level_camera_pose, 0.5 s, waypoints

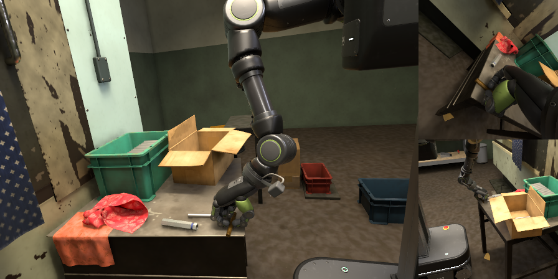R 13 363 505, 0 100 0, -96 0 27, 1, tips 19 38 97, 22 60 96, 6 50 67, -12 46 61, -25 44 56. Camera 861, -3 28 96, 99 10 0
R503591376500600500404500527001t500500500i500500500m500500500r500500500l500500500

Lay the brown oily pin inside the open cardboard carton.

R503585376500600500404500527000t501503499i501496498m500500497r500500497l500500497
